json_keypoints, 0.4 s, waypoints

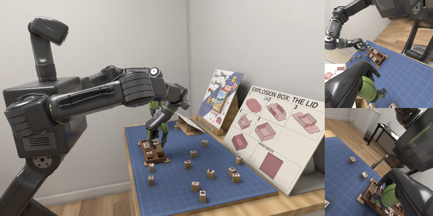R 409 -33 86, 0 0 -100, -96 -28 0, 9, tips 15 29 124, 16 62 125, 7 44 65, -10 42 58, -22 41 53. L 408 308 125, 0 0 -100, 18 98 -1, 22, tips 15 -21 124, 15 -73 126, 7 -44 74, -10 -41 66, -21 -39 59. Base. Camera 386 -859 456, 6 96 -26, 99 -8 -7
{"right": {"points": [408.8, -32.8, 206.3, 422.5, -29.0, 86.3, 394.8, -37.0, 86.4], "thumb": [14.9, 29.4, 124.1], "index": [15.7, 62.5, 125.4], "middle": [6.8, 44.1, 65.3], "ring": [-9.6, 41.9, 58.4], "little": [-21.6, 40.6, 53.2]}, "left": {"points": [408.1, 308.8, 245.2, 411.6, 328.9, 125.1, 404.1, 287.5, 125.4], "thumb": [14.9, -21.2, 124.4], "index": [15.0, -72.9, 125.6], "middle": [6.6, -43.5, 74.0], "ring": [-9.9, -40.5, 65.6], "little": [-21.3, -39.5, 59.2]}, "base": [0.0, 0.0, 0.000]}

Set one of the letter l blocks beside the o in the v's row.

{"right": {"points": [366.3, 16.7, 203.6, 375.9, 18.6, 83.6, 356.1, 15.9, 83.7], "thumb": [15.9, 35.2, 123.2], "index": [16.5, 57.1, 124.1], "middle": [6.8, 44.2, 65.6], "ring": [-10.6, 41.9, 59.4], "little": [-21.4, 40.5, 53.3]}, "left": {"points": [407.8, 308.7, 245.7, 411.4, 328.8, 125.6, 403.9, 287.4, 125.8], "thumb": [14.9, -20.6, 124.8], "index": [15.2, -73.4, 125.2], "middle": [6.6, -43.6, 74.2], "ring": [-9.9, -40.5, 65.5], "little": [-21.0, -39.5, 59.3]}}
